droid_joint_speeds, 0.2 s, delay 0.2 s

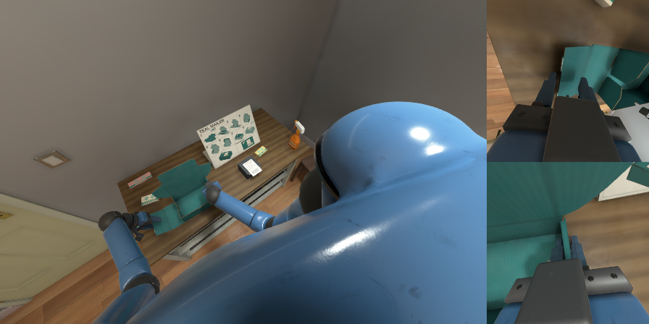R joints -23 -1 80 -28 -46 34, 531 -107 31, 65 -9 -76, -1 -99 12, 16. L joints 11 13 72 18 -89 -13, 502 229 40, -1 -33 -95, -1 -95 33, 46. Torso joints 719. Base. Camera 85 -39 908, 45 -31 -84, -57 -82 0

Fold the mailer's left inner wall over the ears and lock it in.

[0.00, 0.00, 0.00, 0.00, 0.00, 0.00, 0.89, -0.12, -0.04, 0.20, 0.01, -0.14, 0.18, 0.51, -0.001, 0.000, 0.001, 0.00]
